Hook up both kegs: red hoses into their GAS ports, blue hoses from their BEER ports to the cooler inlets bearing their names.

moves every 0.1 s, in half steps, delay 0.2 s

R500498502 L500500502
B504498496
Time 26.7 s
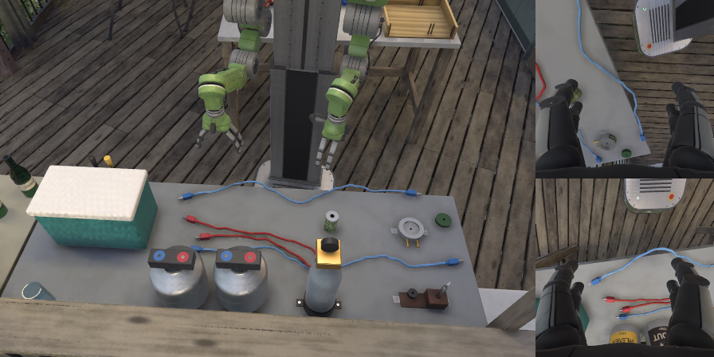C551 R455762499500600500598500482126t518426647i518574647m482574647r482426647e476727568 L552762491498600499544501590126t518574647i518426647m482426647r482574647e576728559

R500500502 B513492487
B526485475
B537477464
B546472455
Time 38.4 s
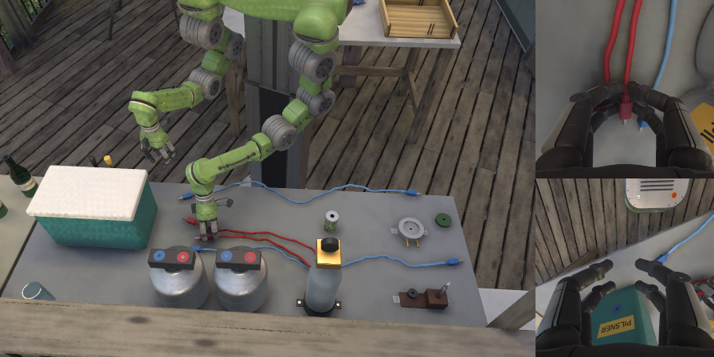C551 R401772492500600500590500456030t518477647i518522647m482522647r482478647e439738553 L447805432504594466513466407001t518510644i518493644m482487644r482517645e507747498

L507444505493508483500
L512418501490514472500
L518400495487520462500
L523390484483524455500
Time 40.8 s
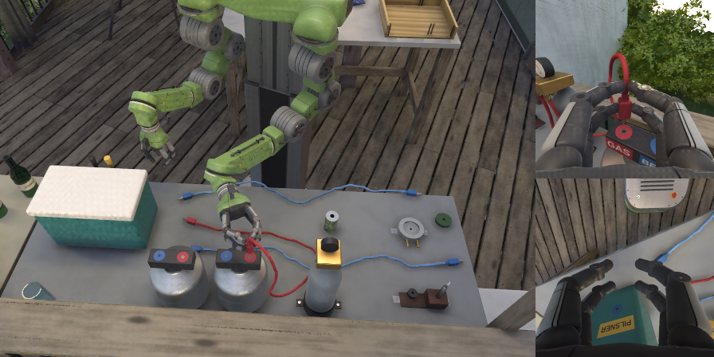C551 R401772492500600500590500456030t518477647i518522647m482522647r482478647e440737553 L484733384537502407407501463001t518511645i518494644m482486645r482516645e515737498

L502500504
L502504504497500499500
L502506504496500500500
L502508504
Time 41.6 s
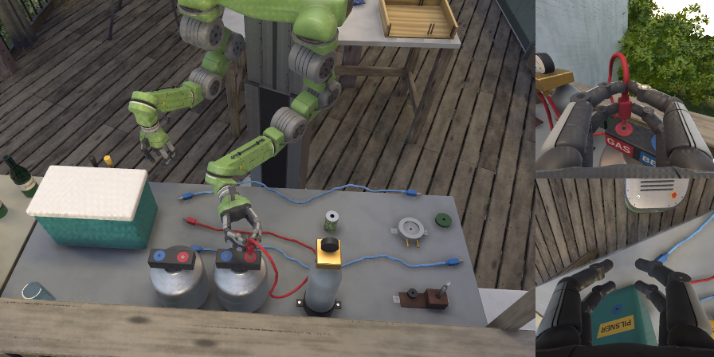C551 R401772492500600500590500456030t518477647i518522647m482522647r482478647e440737553 L484736385537500407407500463001t518511645i518494643m482486645r482516645e515738498

L503510501
L504510503
L502510504
L501512502
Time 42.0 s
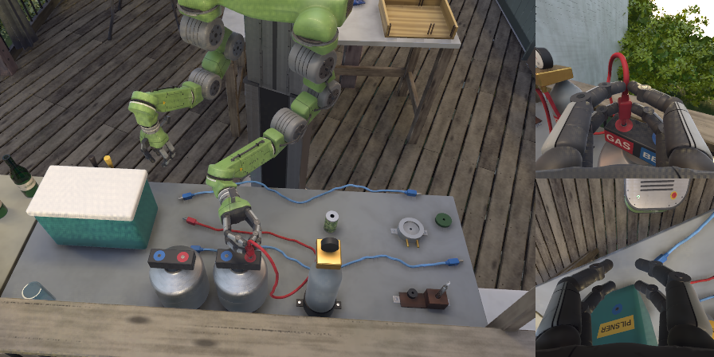C551 R401772492500600500590500456030t518477647i518522647m482522647r482478647e440737553 L484738385537499407407499463001t518511645i518494643m482486645r482516645e515739498

L501512502
L503512501500500500500
L503516501
L503518501
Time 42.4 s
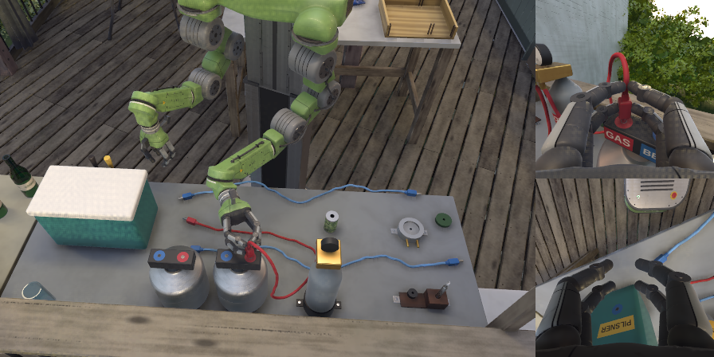C551 R401772492500600500590500456030t518477647i518522647m482522647r482478647e440737553 L484740385537499407407499463001t518511645i518494643m482486645r482516645e515740498

L503520501
L503518501
L504522503t500473484
L504526500
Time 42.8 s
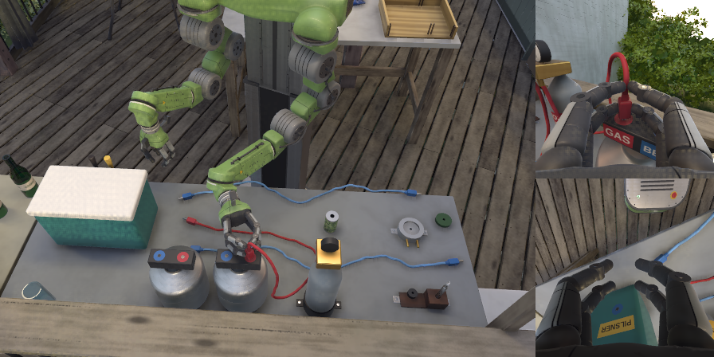C551 R401772492500600500590500456030t518477647i518522647m482522647r482478647e439737553 L484742385537498407407498464001t518511645i518494643m482486645r482516645e515741498

L504530500m500540474
L504534500
L504536500
L504542500
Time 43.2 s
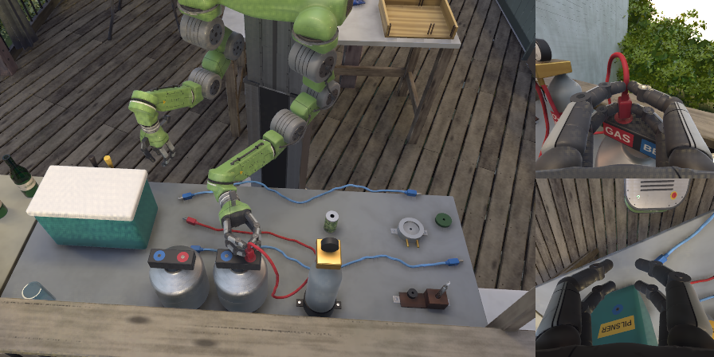C551 R401772493500600500590500456030t518477647i518522647m482522647r482478647e439737553 L484742385536497407407498464001t519511645i518494643m482486645r482516645e515741498

L504546500r500459474
L502502495502500499500
L503502496504500500500
hold
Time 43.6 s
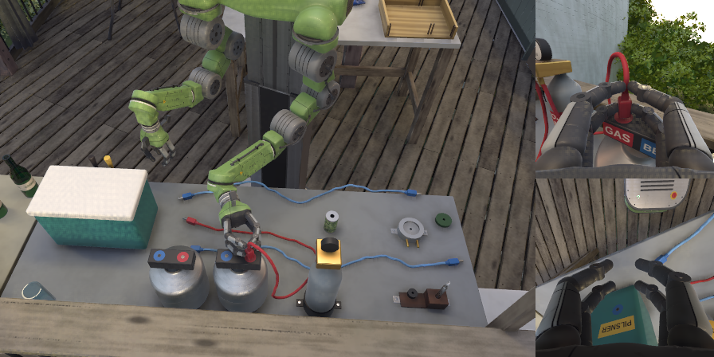C551 R401772493500600500590500456030t518477647i518522647m482522647r482478647e439737553 L484742385536496407407497464001t519511645i518494643m482486645r482516645e515741498

hold
hold
hold
L504498503504500500500
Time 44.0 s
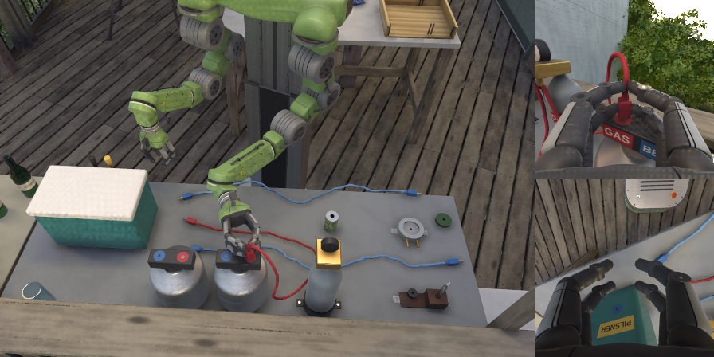C551 R401772492500600500590500456030t518477647i518522647m482522647r482478647e439737553 L484742385536497407407498464001t518511645i518494643m482486645r482515645e515741498

L504492503
L503490501
hold
hold
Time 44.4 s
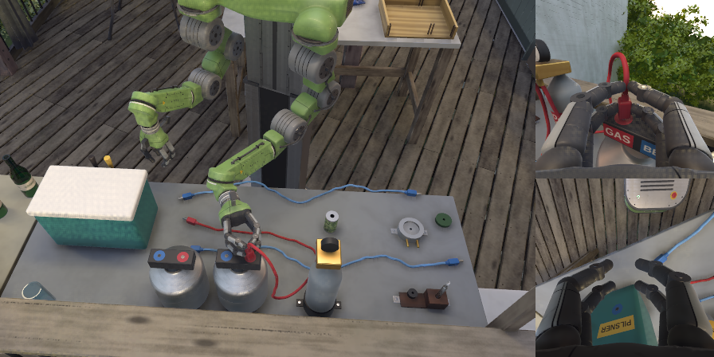C551 R401772492500600500590500456030t518477647i518522647m482522647r482478647e439737553 L484742385536499407407499464001t518511645i518494643m482486645r482515645e515741498

hold
hold
hold
L502498504
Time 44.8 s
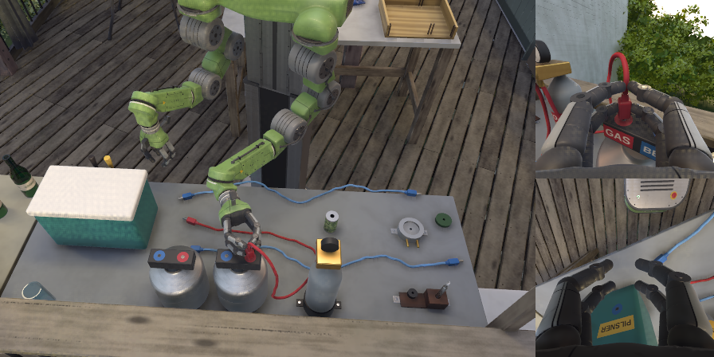C551 R401772492500600500590500456030t518477647i518522647m482522647r482478647e440737553 L484741385536500407407499464001t518511645i518494643m482486645r482515645e515740498

L502502504
L504506503
L504512503
L504516503
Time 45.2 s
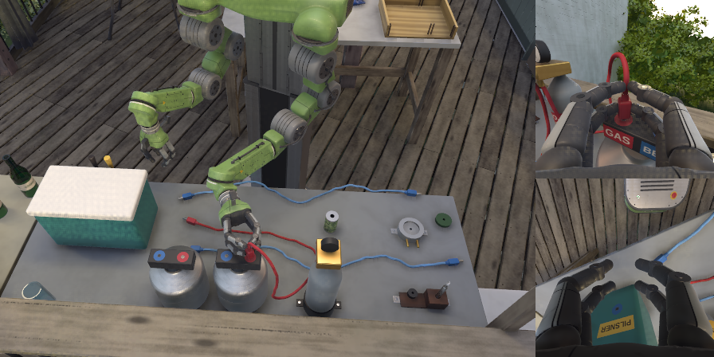C551 R401772492500600500590500456030t518477647i518522647m482522647r482478647e440737553 L484741385536499407407498464001t518511645i518494643m482486645r482515645e515740499

L503520501
L503522501
L504526500
R502500499 L504530500
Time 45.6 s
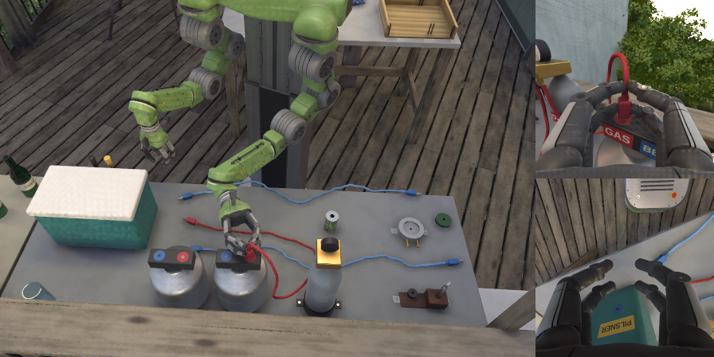C551 R401772492500600500590500456030t518477647i518522647m482522647r482478647e440737553 L484742385536498407407498464001t519511645i518494643m482486645r482515645e515741498

L504534500504498498500
L504538500
L504542500
L506546499m500541473
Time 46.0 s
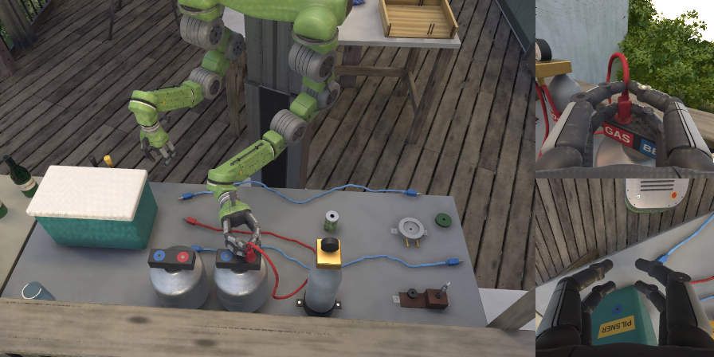C551 R401772493500600500590500456030t518477647i518522647m482522647r482478647e439737553 L484742385537496407407498463001t519511645i518494643m482486645r482515645e515741498

L506550499506500499500
L506554499
L506558499
L501504493502500499500
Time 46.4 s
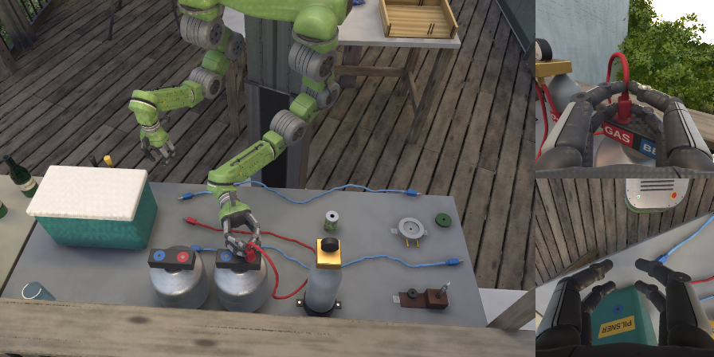C551 R401772493500600500590500456030t518477647i518522647m482522647r482478647e439737553 L484743385537495407407497464001t519511645i518494643m482486645r482515645e515742498

Lt500472483
hold
hold
hold
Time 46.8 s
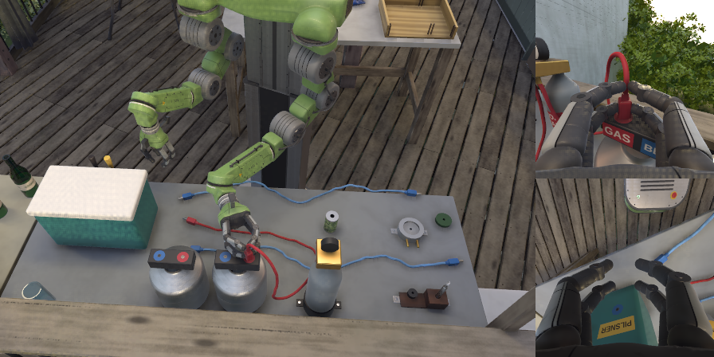C551 R401773492500600500590500456030t518477647i518522647m482522647r482478647e439738553 L483743384536495407407497464001t518511645i518494644m482486645r482515645e515742498

hold
L504492500
L504486500i500535475
L504486500
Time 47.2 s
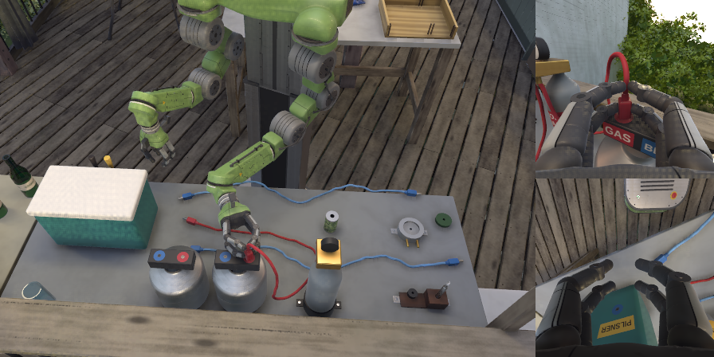C551 R401772492500600500590500456030t518477647i518522647m482522647r482478647e440737553 L483743384536496407407497464001t518511645i518494644m482486645r482516645e515742498

hold
hold
L502496504500500500500
hold
L504496503
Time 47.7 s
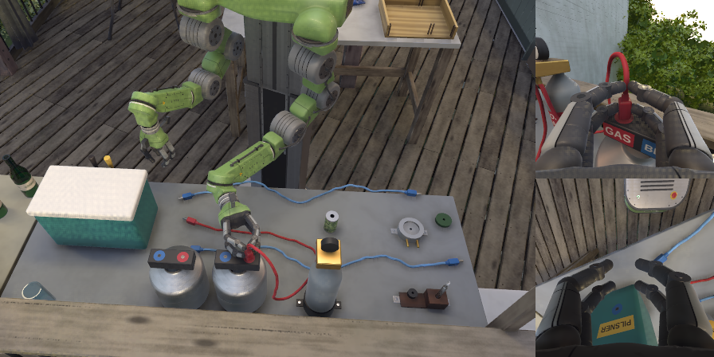C551 R401772492500600500590500456030t518477647i518522647m482522647r482478647e440737553 L484743384536497407407498464001t518511645i518494644m482486645r482516645e515742498

hold
L501498502500500500500
hold
hold
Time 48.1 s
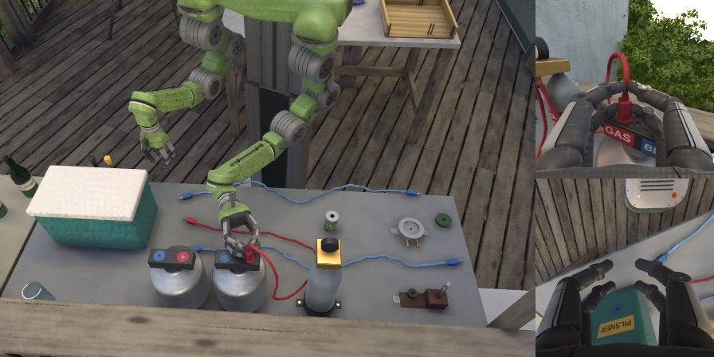C551 R401772492500600500590500456030t518477647i518522647m482522647r482478647e440737553 L483743384536497407407497464001t518511645i518494644m482486645r482516645e515742498

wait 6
L501498502500500500500t500475485i500532478m500538476r500462477
Lt500487493i500516490m500523488r500476489
Lt500504500i500494501m500501499r500498500
Lt500512502i500483503m500492501r500507502
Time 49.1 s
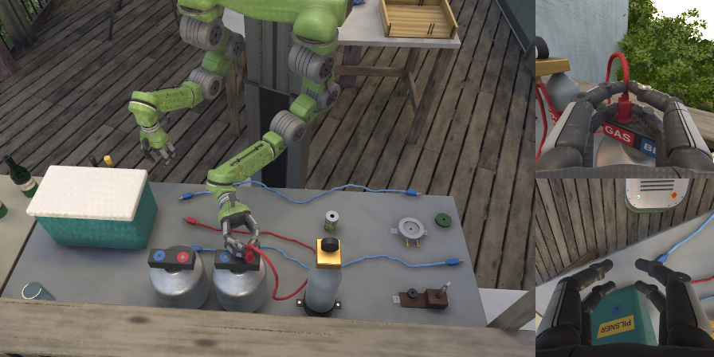C551 R401772492500600500590500456030t518477647i518522647m482522647r482478647e440737553 L483743384536498407407497464001t518511645i518494644m482486645r482515645e515741498

Lt500514502i500481504m500491501r500508502
Lt500510502m500491501r500508502
Lt500503500i500494500m500496500r500504500
Li500500499m500499500r500501500
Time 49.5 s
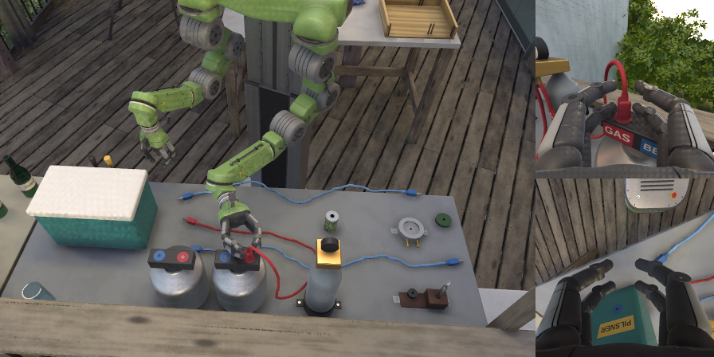C551 R401772492500600500590500456030t518477647i518522647m482522647r482478647e440737553 L483743384536498407407497464028t518523647i518479647m482479646r482521647e515741498

R500500500 L502498504t500499500i500501500m500501500
R499504498 L501492506496500500500i500501500r500499500
R494512497 L496488518
R486524491496502502500 L485494537499498503500
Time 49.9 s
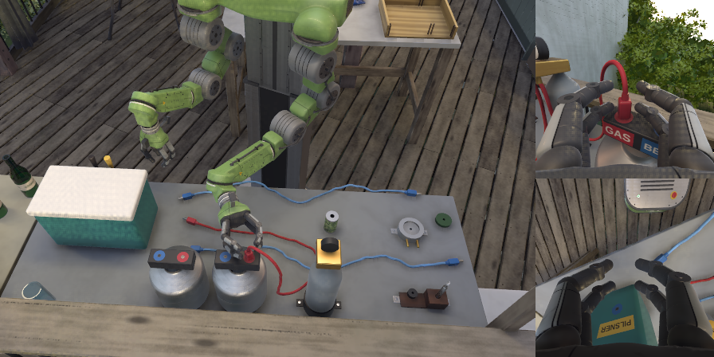C551 R401772492500600500590500456030t518477647i518522647m482522647r482478647e439737553 L483743385536498407407497464031t518523647i518476647m482476647r482524647e515741498

R477534490494506505500 L472500559507496510500
R462544493492510506500e494540497 L460506579515492519500
R452548498488512508500 L450512591521490527500
R445544506484516513500 L442520597528486537500
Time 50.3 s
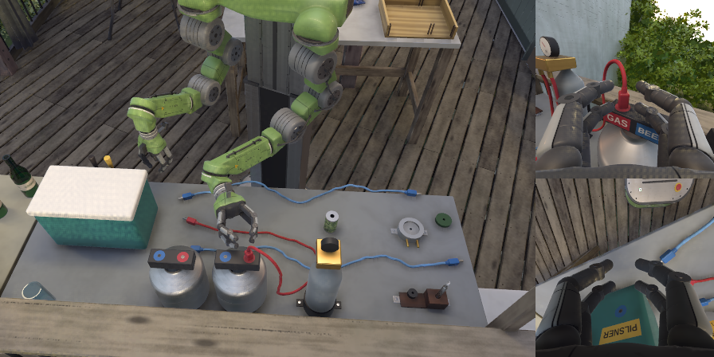C551 R397779490498600498589501454030t518477647i518522647m482522647r482478647e438743551 L479742394538501408408494462030t518523647i518477646m482477647r482523647e515741501

R445534515482518514500e508536520 L441526598533484546500
R453524518484516513500e508510516 L439534595536482549500e458480502
R466514517489512510500 L440540592536482549500
R481508512492508506500 L438546589537482550500
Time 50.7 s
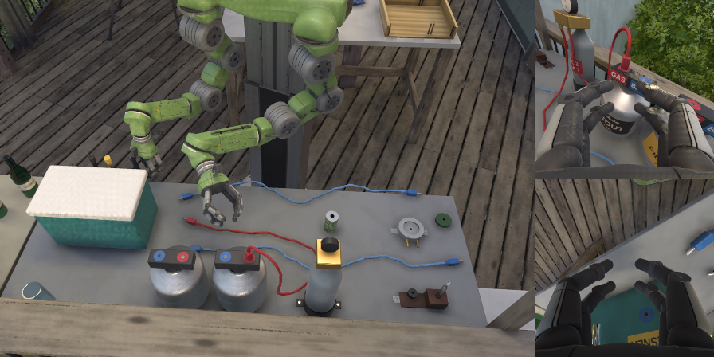C551 R385788491490599488583502444030t518477647i518522647m482522647r482478647e438752553 L467748414542531415416477451030t518523647i518477646m482477647r482523647e510737503

R494502505 L439552583538482552500
R499500503 L439558579539482550500
L441564573539484550500
Re500498500 L445572567538484552500e498516496
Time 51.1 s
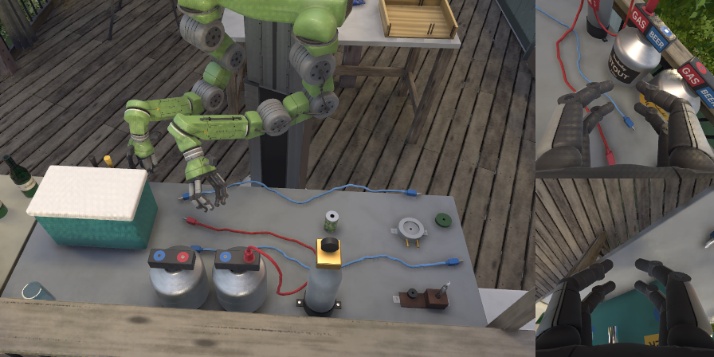C551 R381789493486598484580502440030t518477647i518522647m482522647r482478647e440753555 L453759433534565432434465433030t518523647i518477646m482477647r482523647e503734504

L448580556537482550500
L455584544536484549500
L466580529532486544500
L477568516526488536500
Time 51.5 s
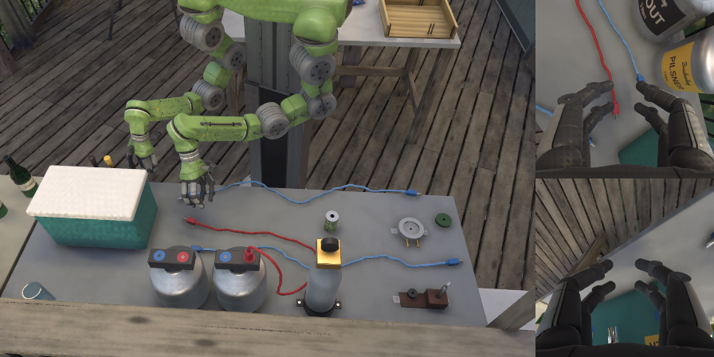C551 R381789493485598484580502440030t518477647i518522647m482522647r482478647e440753555 L441776447513589456456466417030t518523647i518477646m482477647r482523647e501738503

L486550507518492527500
L493530504511496517500
L498512501506498508500
hold
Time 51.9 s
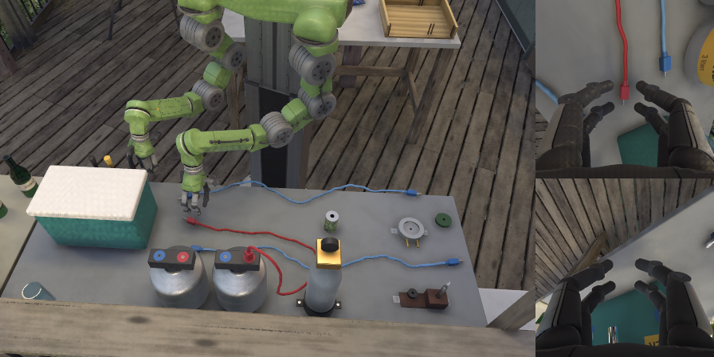C551 R381789493485598484580502440030t518477647i518522647m482522647r482478647e440753556 L435789450495596472470472409030t518523647i518477646m482477647r482523647e505747502

hold
L503500501
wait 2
L503508496500504500500
L502520490499506503500
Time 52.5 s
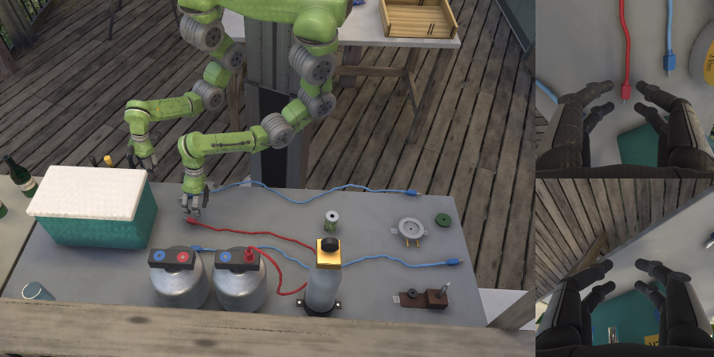C551 R381789493485598484580502440030t518477647i518522647m482522647r482478647e440753555 L435790451493596474471473408030t518523647i518477646m482477647r482523647e506748502

L502534483499510503500
L502544481501512502500
L501546484
L501540488
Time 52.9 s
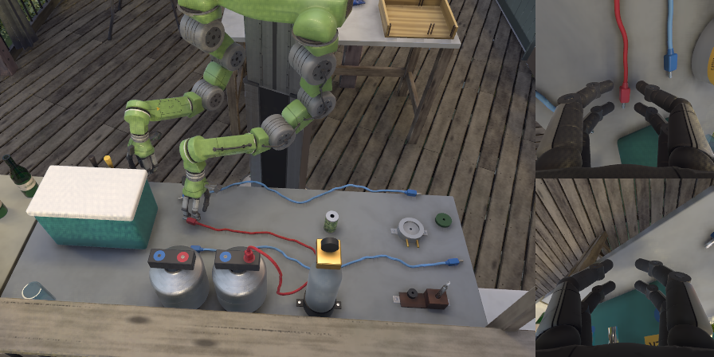C551 R381789493485598484580502440030t518477647i518522647m482522647r482478647e440753555 L435795448491596474467472410030t518523647i518477646m482477647r482523647e507750501

L499528494
L501518497t500497500i500502500m500503500r500497500
L501508497498500501500t500495500i500505500m500505500r500495500
L502506499t500494500m500505500r500494500
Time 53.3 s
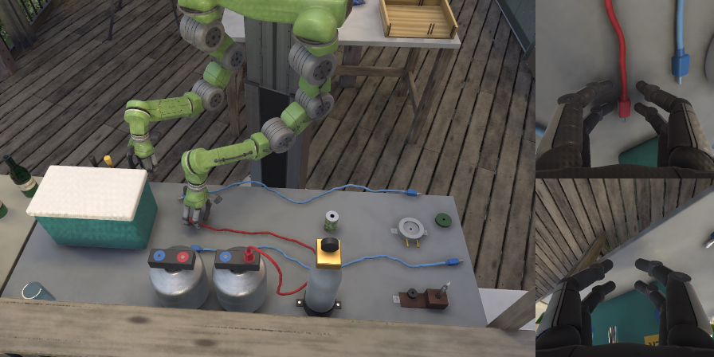C551 R381789493485598484580502440030t518477647i518522647m482522647r482478647e440753555 L434803445490596475464473411030t518523647i518477646m482477647r482523647e506753500

L503508501t500494500i500504500m500505500r500494500
L503508501i500504501m500504501r500495500
L503508501i500504501m500499501r500499500
Lt500498499i500501499m500502499r500495498
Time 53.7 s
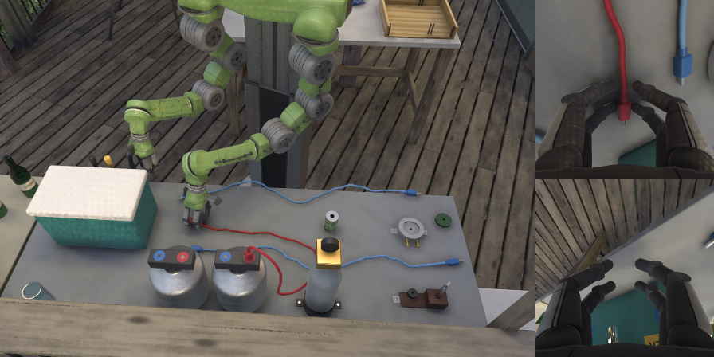C551 R381789493485598484580502440030t518477647i518522647m482522647r482478647e440753555 L434805445490596474464472411019t518517647i518482646m482482646r482518647e507753500

Lt500490496i500511495m500513495r500484493
Lt500480490i500525486m500527486r500469484
Lt500473484i500536477m500539476r500457473
L503504501t500474484i500536476m500541475r500457472
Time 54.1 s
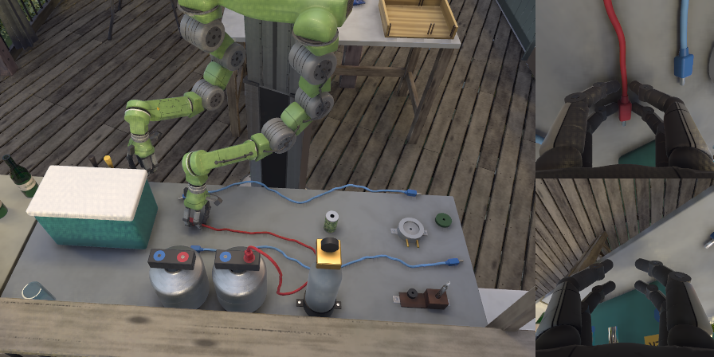C551 R381789493485598484580502440030t518477647i518522647m482522647r482478647e440753555 L434805445489596474464472411009t518512646i518487645m482484645r482517647e507753500

hold
hold
L504496503
L504488503499502498500
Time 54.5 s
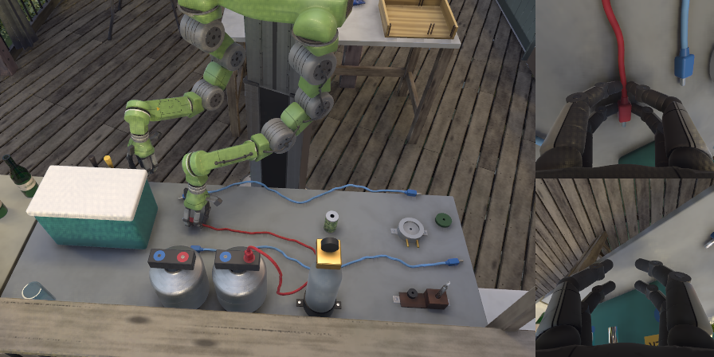C551 R381789493485598484580502440030t518477647i518522647m482522647r482478647e440753555 L434805445489596474464472411004t518509644i518489644m482485644r482515646e507753500

L504464500495504496500
L505436497491504491500m500541474
Re497510499 L506410490485508488500
L508392480479512482500
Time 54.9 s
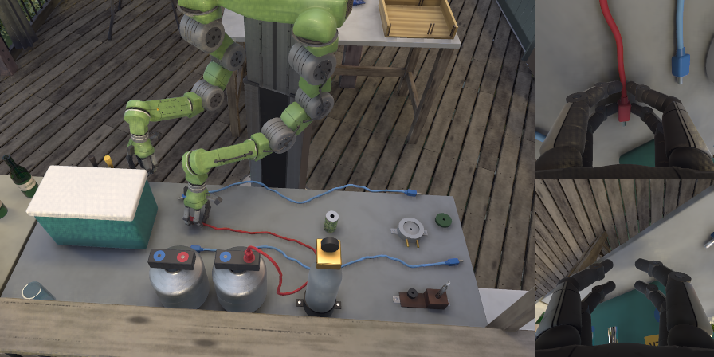C551 R381789493485598484580502440030t518477647i518522647m482522647r482478647e440753555 L435802445491596473463472412004t518509644i518489644m482485645r482514645e507752501

L508384467474516475500
L505384457471518470500
L504386446466520466500
L504390437461522464500
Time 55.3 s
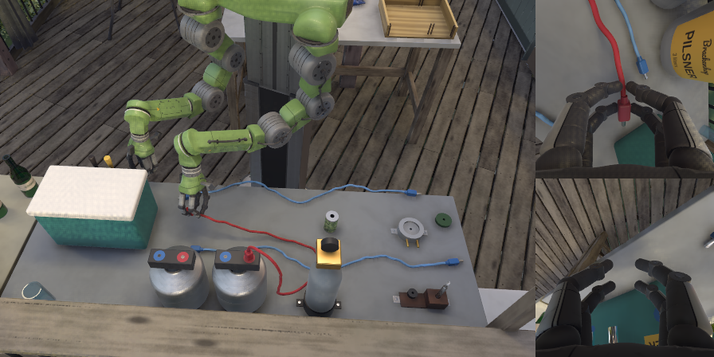C551 R381789493485598484580502440030t518477647i518522647m482522647r482478647e440754555 L436781440499592460452465420004t518509644i518489644m482485645r482514645e502744500

L504396430458522463500
L504402426457524461500
L504408421456526458500e485478492
L506416416452528455500
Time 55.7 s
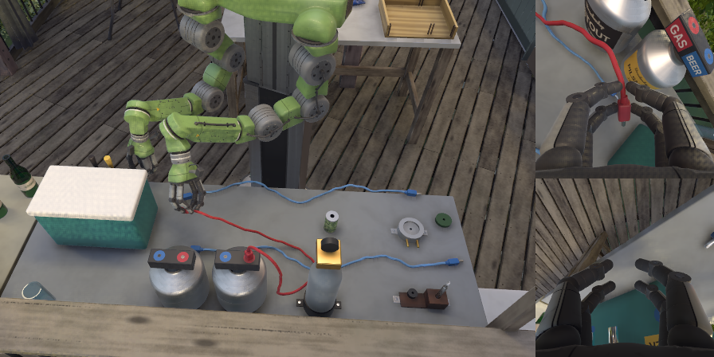C551 R381789493485598484580502440030t518477647i518522647m482522647r482478647e440754555 L437757426513576436431461439004t518509644i518489644m482485645r482514645e495734498

L506428411449530454500
R503498501 L507444409449530454500
L507460409451530458500
L507478413454528459500
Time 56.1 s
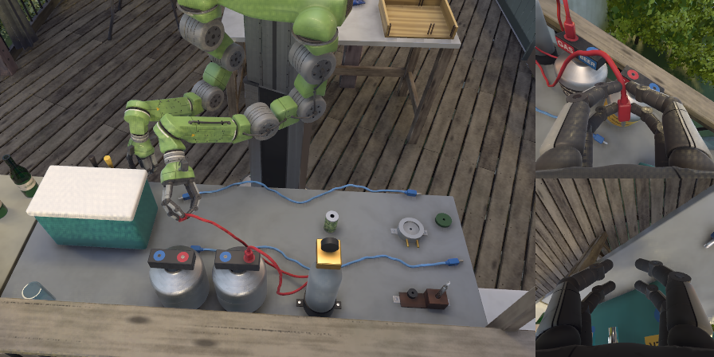C551 R381789493486598484580502440030t518477647i518522647m482522647r482478647e440754555 L438739408518545413410472467003t518508644i518489644m482485645r482514645e493732496

L506496429460524467500
L505506445468520474500
L503508467480514483500
L503508485489508492500
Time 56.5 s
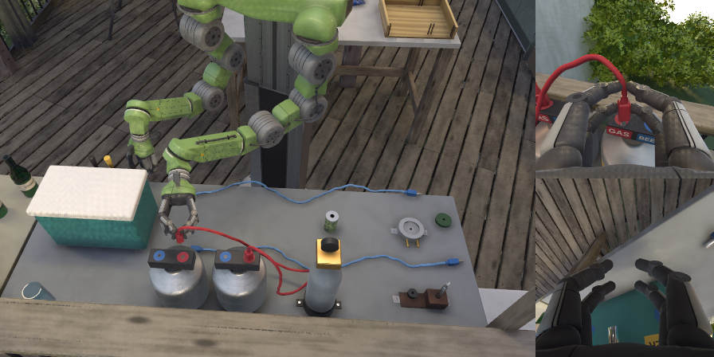C551 R381789493485598484580502440030t518477647i518522647m482522647r482478647e440753555 L438732389508511401401494491003t518508644i518489644m482485645r482514645e497739493

hold
L503502501
hold
hold
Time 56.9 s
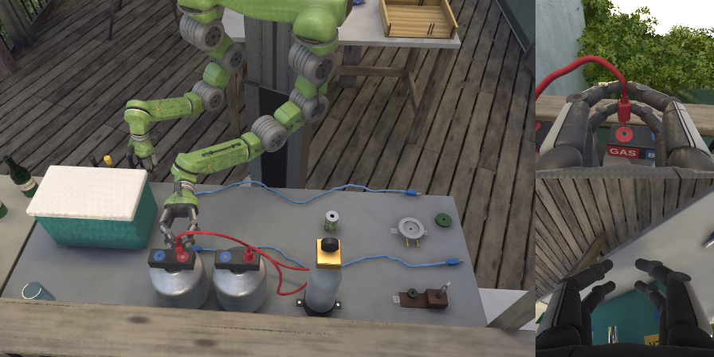C551 R381789493485598484580502440030t518477647i518522647m482522647r482478647e440753555 L438733384503501400400502497003t518508644i518489644m482485645r482514645e499742492

hold
hold
L501502502
L502506504497500499500
L502508504
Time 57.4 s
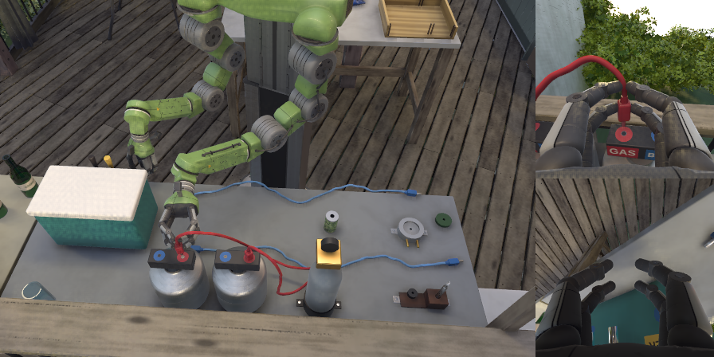C551 R381789493485598484580502440030t518477647i518522647m482522647r482478647e440753555 L438733384502501400400501498003t518509644i518489644m482485645r482514645e499742492

L502510504498500501500
L502510504498500501500
L502512504498500501500
L501510502
